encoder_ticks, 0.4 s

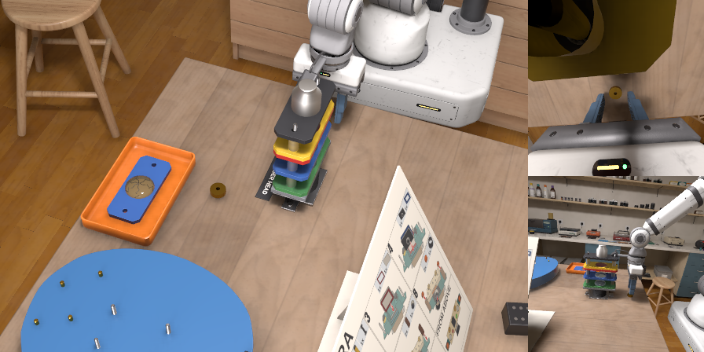R joints 9 4 132 0 46 -6, 372 -51 41, 0 0 -100, -4 -100 0, 40. Torso joints 400. Camera 1325 142 1011, -61 -19 -76, -32 95 2
2146,2092,3547,2048,2571,1977,40,400

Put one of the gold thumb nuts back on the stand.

2144,2100,3553,2048,2557,1980,34,400
